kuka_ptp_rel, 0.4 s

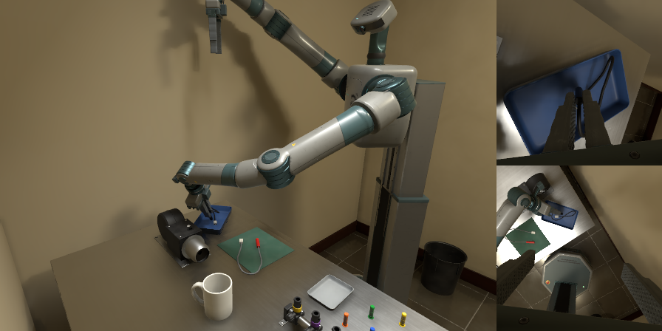R joints 128 2 -99 40 -59 114 -138, 661 -40 693, 0 0 -100, 0 -100 0, 128. L joints 61 19 -68 51 91 -76 6, 706 91 53, -15 -47 -87, -26 -83 50, 11. Torso joints 826. Camera 500 1206 658, 3 -94 -33, -100 -3 -1

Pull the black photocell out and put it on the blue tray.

L: PTP_REL {A1 0.02, A2 0.00, A3 0.04, A4 -0.05, A5 0.07, A6 -0.05, A7 -0.05}
L: GRIP(39.5)
